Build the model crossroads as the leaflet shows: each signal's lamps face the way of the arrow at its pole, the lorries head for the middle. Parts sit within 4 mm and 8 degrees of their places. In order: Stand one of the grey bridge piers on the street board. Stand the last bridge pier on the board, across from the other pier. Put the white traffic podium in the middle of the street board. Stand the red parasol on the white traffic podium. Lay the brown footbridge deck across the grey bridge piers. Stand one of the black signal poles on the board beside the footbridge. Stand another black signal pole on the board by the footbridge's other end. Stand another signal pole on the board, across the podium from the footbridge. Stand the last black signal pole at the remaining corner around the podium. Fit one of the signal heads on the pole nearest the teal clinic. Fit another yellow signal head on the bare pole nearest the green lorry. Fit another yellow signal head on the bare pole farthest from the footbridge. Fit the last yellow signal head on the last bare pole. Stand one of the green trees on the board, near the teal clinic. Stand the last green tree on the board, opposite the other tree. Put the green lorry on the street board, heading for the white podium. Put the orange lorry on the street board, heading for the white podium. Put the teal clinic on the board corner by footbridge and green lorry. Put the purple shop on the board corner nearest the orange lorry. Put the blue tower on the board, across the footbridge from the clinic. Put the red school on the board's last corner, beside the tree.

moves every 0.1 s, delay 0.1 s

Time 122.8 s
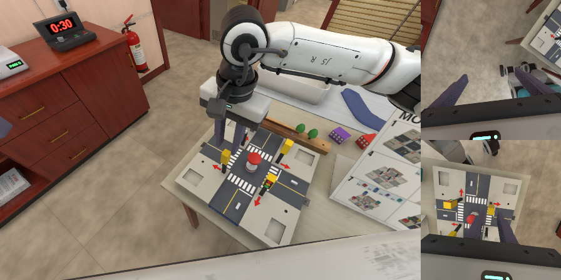C553 R511591315500600500417500555034e585537309 L409547288500600500599500513128e377489221

R500500500e499497500
R500507500e499503500
R500506500e499504500
hold
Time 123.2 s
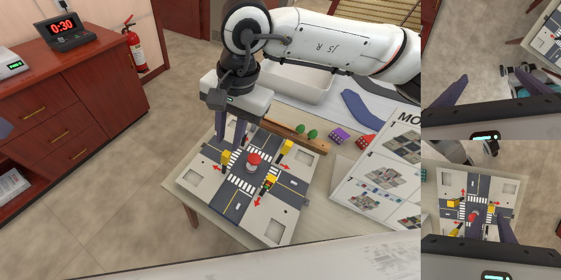C553 R511589316500600500417500556034e585534309 L409547288500600500599500513128e377489221

hold
hold
B500500502
B498500509
B495500519
